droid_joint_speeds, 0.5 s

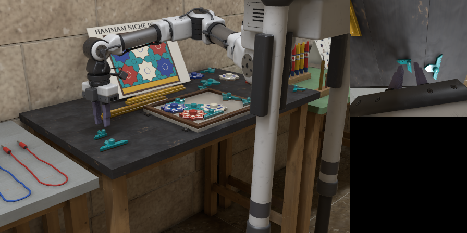R joints 22 100 -95 107 -82 82 -19, 657 250 53, 0 0 -100, -98 -21 0, 28. Torso joints 619. Base. Camera -408 869 504, 71 -61 -34, -66 -75 -2

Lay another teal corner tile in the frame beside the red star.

[-0.01, -0.06, -0.08, 0.00, -0.08, -0.06, 0.01, 0.75, 0.000, 0.000, 0.000, 0.000]
